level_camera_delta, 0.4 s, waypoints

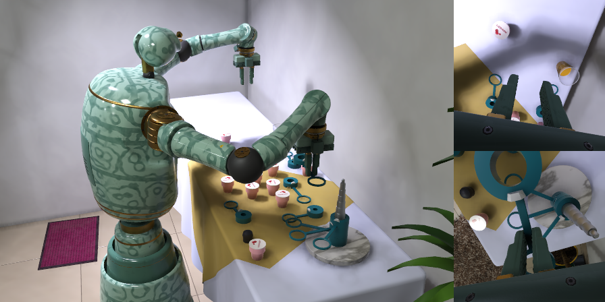R 237 663 1253, 0 100 0, 98 0 18, 9. L 75 623 2044, 0 100 -1, 97 0 26, 30. Base. Camera 928, -1 43 90, 100 2 0

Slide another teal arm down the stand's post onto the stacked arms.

R498498502500500500491 L498500502500500500500 B508441457
